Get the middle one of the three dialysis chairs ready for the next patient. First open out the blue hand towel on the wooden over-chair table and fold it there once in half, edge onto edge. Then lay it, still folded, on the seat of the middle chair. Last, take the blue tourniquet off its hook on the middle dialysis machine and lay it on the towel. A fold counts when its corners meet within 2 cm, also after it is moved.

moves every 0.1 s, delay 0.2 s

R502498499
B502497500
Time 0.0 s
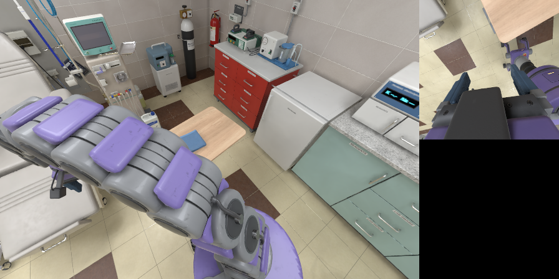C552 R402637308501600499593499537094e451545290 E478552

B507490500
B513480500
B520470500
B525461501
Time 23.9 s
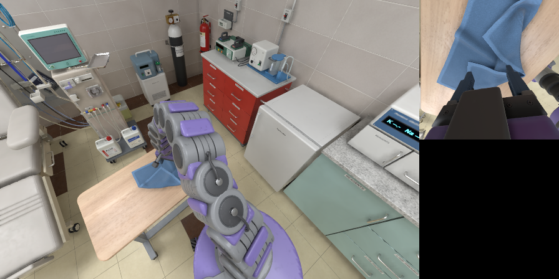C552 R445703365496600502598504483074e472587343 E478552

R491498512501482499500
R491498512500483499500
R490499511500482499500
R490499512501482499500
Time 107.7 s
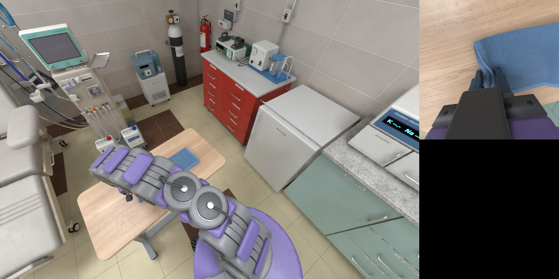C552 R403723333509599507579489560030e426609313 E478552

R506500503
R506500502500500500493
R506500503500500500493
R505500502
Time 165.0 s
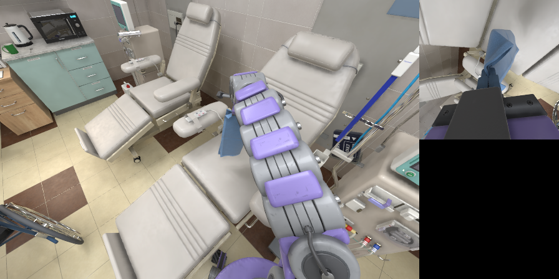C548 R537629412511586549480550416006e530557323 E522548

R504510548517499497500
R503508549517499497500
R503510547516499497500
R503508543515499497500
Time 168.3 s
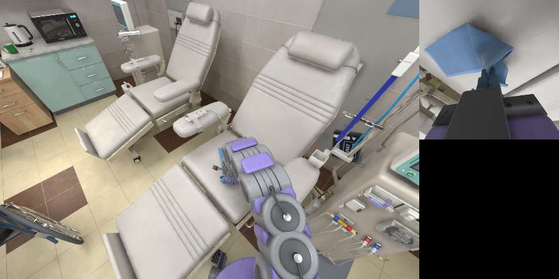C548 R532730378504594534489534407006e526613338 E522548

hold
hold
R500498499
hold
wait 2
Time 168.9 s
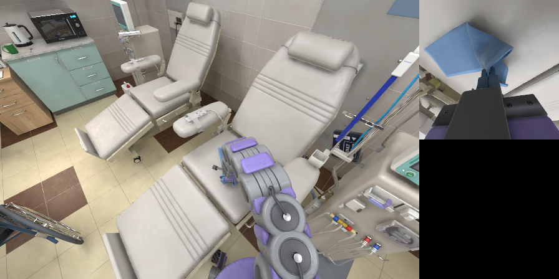C548 R531730378504594534489534407006e526613338 E522548

R501503487500499500500
R501508475500498500500
R501510471500497500500
R501511474
R502512478500498500500e491513492
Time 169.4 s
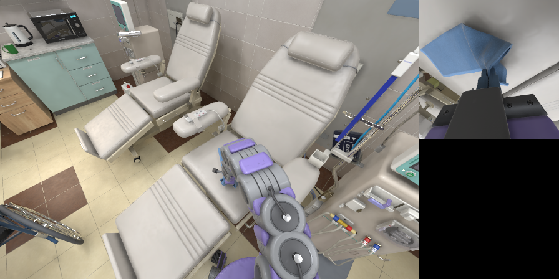C548 R531732373503594534491534407006e525614336 E522548

R501513483501497500500
R501514485501497500500
R501515488
R501515492500499500500
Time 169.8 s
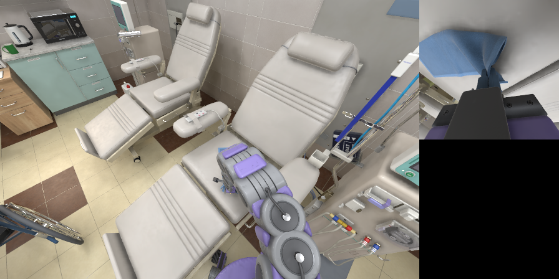C548 R532738364502593535494535407006e521620332 E522548

R500514495
R500507497
hold
hold
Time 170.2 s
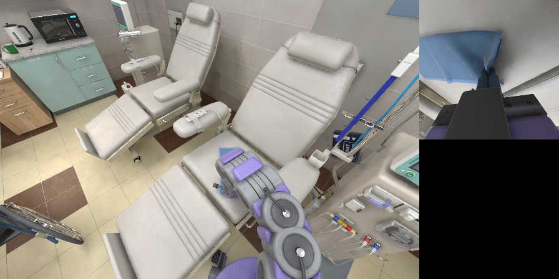C548 R532745360502593536496536407006e521627331 E522548

hold
R500499499500500500520
hold
hold
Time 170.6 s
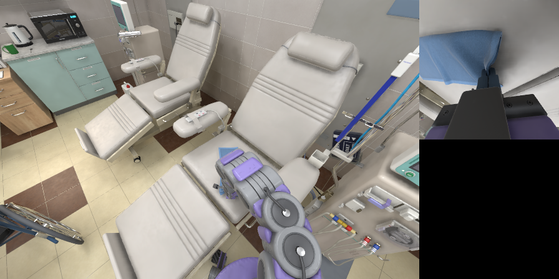C548 R532746360501593536496536407006e521628331 E522548

hold
R501495498500500500514
R501478493
R500460487500499500525
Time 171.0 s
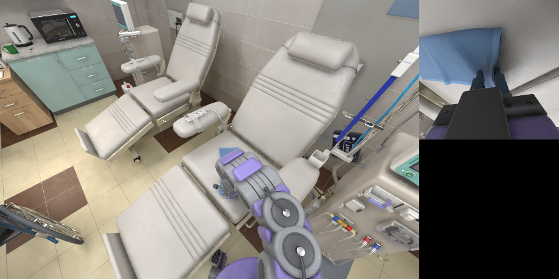C548 R532746360502593536496536407030e521628331 E522548

R501450488498498499500
R503449494496496498500
R505447501494494497500
R506445506493493496500
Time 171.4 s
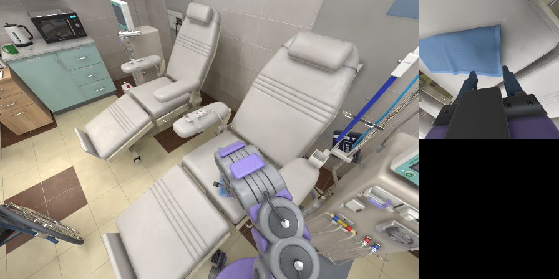C548 R532729356501594534498534406060e520613329 E522548

R508444507493493496500
R508443507493492496500
R508444507492492496500e530454490
R508444507492493496500e529459488
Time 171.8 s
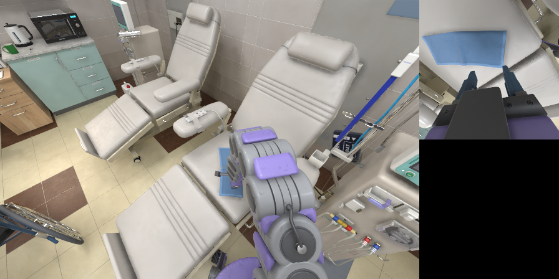C548 R535706358503597525510525404060e529589327 E522548

R512445505493493495500
R516446504494493495500
R524450501497494492500
R531451500501495489500
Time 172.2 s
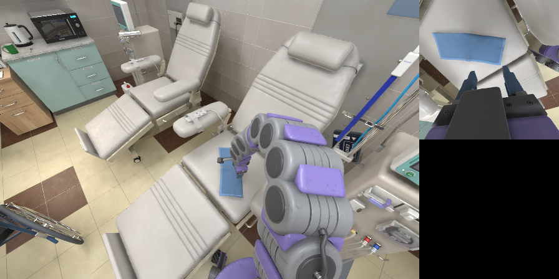C548 R539682361507599515523513403060e541570321 E522548

R536453498503495488500
R540454498504495487500
R541455498504495487500e502475477
R540455497504496487500e505477477
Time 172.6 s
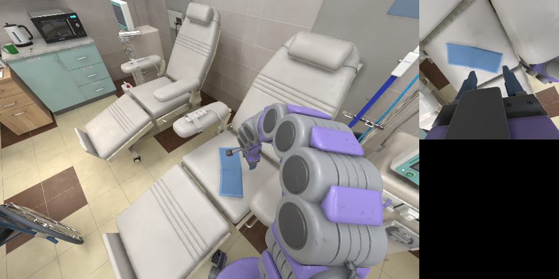C548 R552662361520596518532511406060e544556312 E522548

R540454497504496487500e504478477
R541454496504495487500
R541453497504495487500
R540454496503496487500
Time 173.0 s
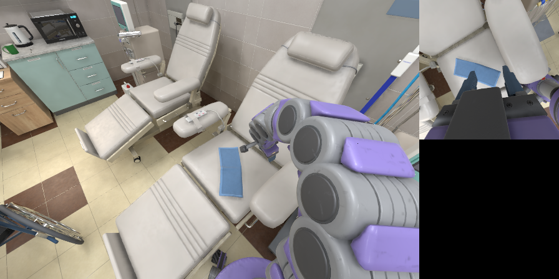C548 R569644360536590526541510409060e546546302 E522548

R539455496503495487500
R539454496504495487500
R539455496504495488500
R539455497504495488500
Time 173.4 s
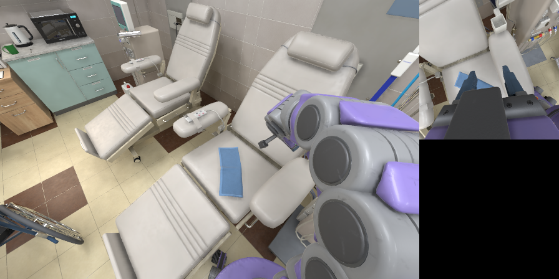C548 R586624359549580534550506414060e547538291 E522548

R538455497504496487500e507490482
R537455498505496487500e506492485
R538458503507496487500
R539459507510497485500
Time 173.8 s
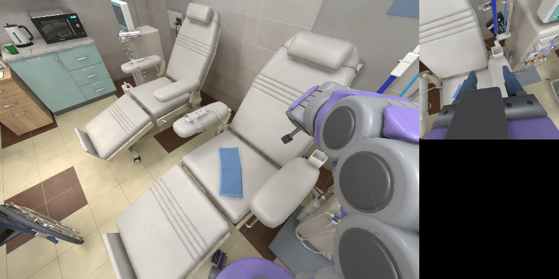C548 R602605359560568542557501418060e550532282 E522548

R539460509512498485500
R537461510512498485500
R533466510510499487500
R528471508509499489500
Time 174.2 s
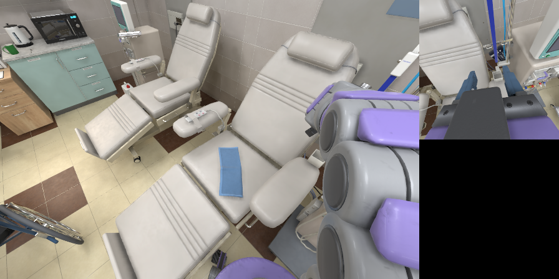C548 R619587363570547553560501420060e548531281 E522548

R526472508509498489500
R524474507509498490500
R524476507508498491500
R524476506508498491500
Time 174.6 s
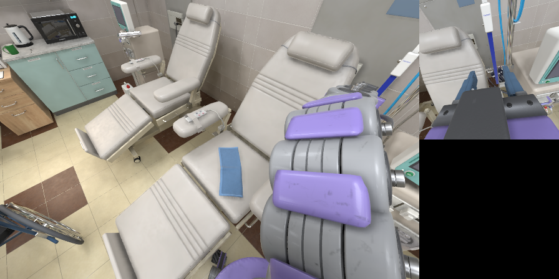C548 R632574367576527559562500421060e542538289 E522548

R522476505508498491500
R520478506507498491500e510533516
R520480506507498492500e516525512
R516483505506498493500e514516507
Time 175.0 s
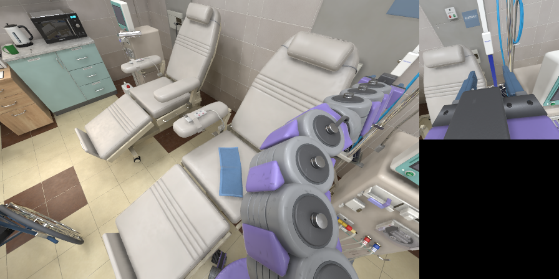C548 R642564369577510563563500422060e542551297 E522548

R510490500e510510504
Re504505502
hold
hold
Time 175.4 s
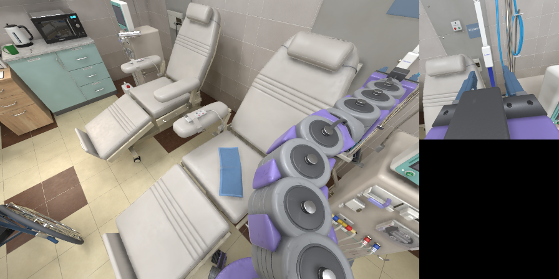C548 R647559371577501564564499423060e547558300 E522548

hold
R516499514501500499492e523498506
R531500529500500499486
R538503531500500501500
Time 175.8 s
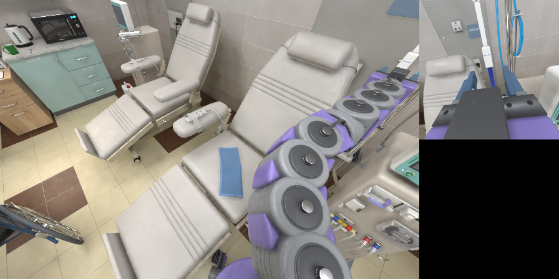C548 R648558372576500564564499424060e547558300 E522548

R533500526
R526499521
R521499517e541505500
R512497509e525501500
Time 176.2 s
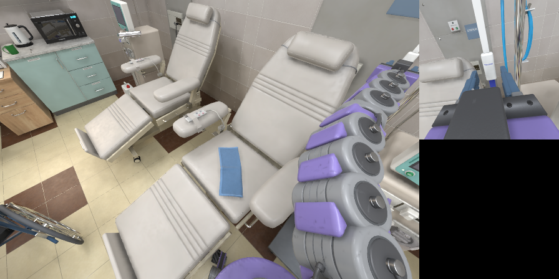C548 R662559386577501564564500423046e567558304 E522548

R505497502e512501500
Re505502500
R498498498500500500460
R499499499500500500460
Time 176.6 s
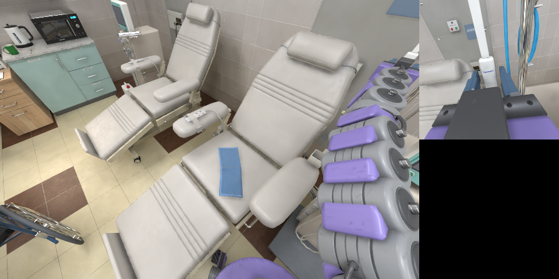C548 R667559389577500564564500423046e578560304 E522548

R499498499500500500460
R499499499500500500466
hold
hold
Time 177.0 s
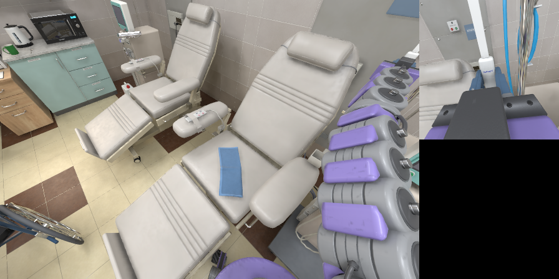C548 R667559389577500564564500423028e578559304 E522548

hold
hold
hold
hold
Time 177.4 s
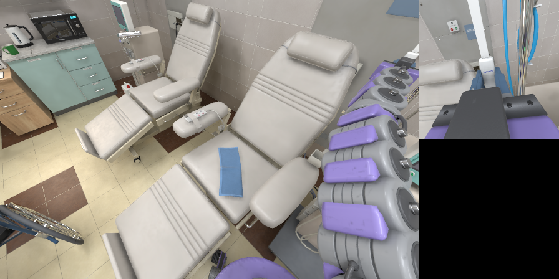C548 R667559389577500564564500423027e578559304 E522548

R499489499
R498482499
R497486496
R493494494
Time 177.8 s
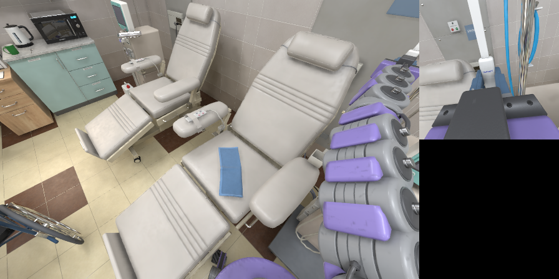C548 R667557389577500564564500423027e578558304 E522548

R486497487
R477498479
R467496474
R465498471
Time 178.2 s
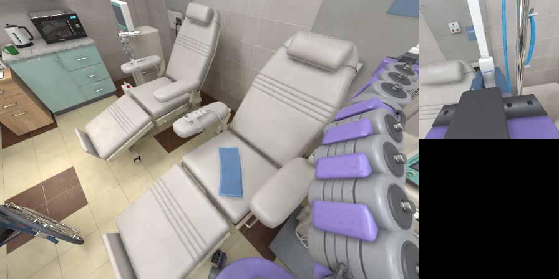C548 R662555386576500565565500424027e572555303 E522548

R477498480
R491498493
hold
hold
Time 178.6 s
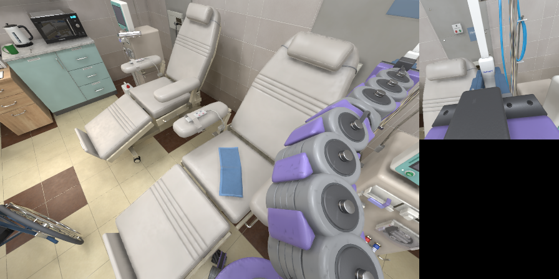C548 R652554376577500564564499423027e555553301 E522548

hold
hold
hold
R500499497
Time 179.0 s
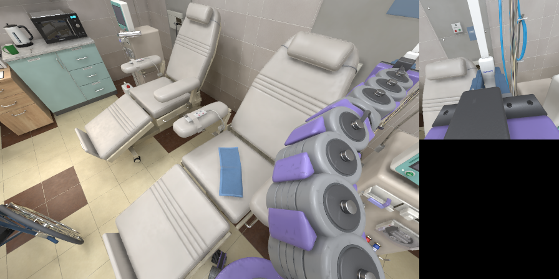C548 R652554377577501564564500423027e554553301 E522548

hold
hold
hold
hold
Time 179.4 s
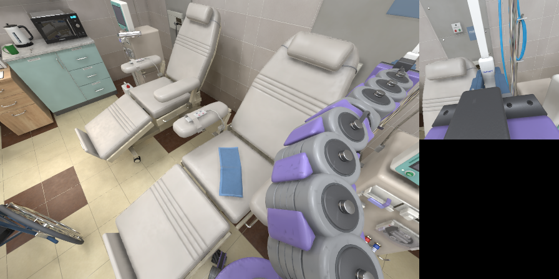C548 R651555376577500564564500423027e554553301 E522548

hold
hold
hold
hold
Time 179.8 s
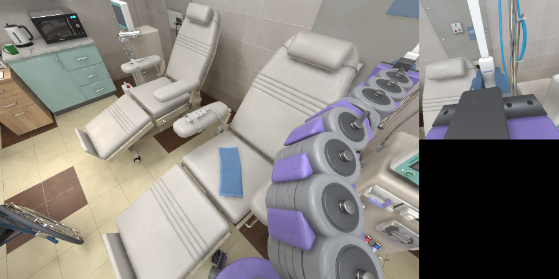C548 R651555376577501564564500423027e554553301 E522548

hold
hold
hold
hold
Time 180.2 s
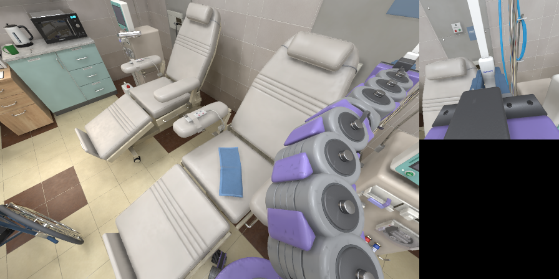C548 R651555376577501564564500423027e554553301 E522548

hold
hold
hold
hold
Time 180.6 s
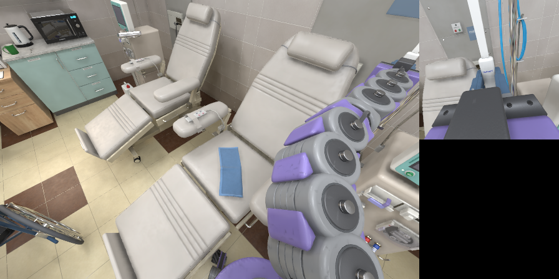C548 R651555376577501564564500423027e554553301 E522548

hold
hold
hold
hold
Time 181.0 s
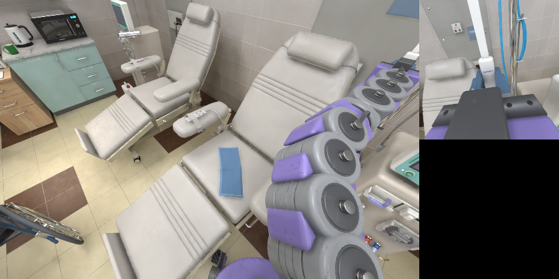C548 R651555376577501564564500423027e554553301 E522548

hold
hold
hold
hold
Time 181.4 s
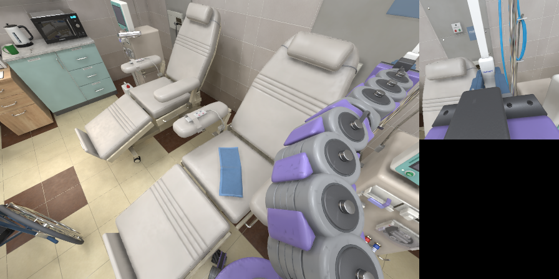C548 R651555376577501564564500423027e554553301 E522548

hold
hold
hold
hold
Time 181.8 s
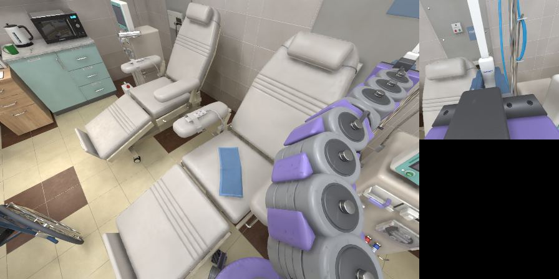C548 R651555376577501564564500423027e554553301 E522548

hold
hold
hold
hold
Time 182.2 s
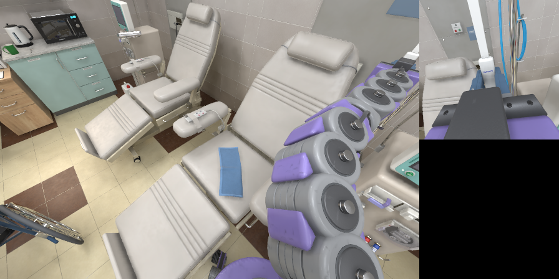C548 R651555376577501564564500423027e554553301 E522548

hold
hold
R498499500
R496500501
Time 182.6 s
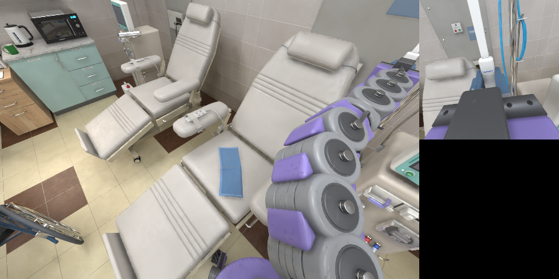C548 R651555376577501564564500423027e554553301 E522548

R491502503
R487503505
R482505508499498501500
R478507511498495502500
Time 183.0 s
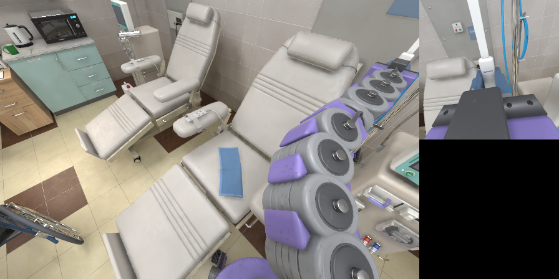C548 R649556378577500564564500423027e552554301 E522548

R473508514496492503500
R468511516495491504500
R464514518494490504500
R459515521494489504500
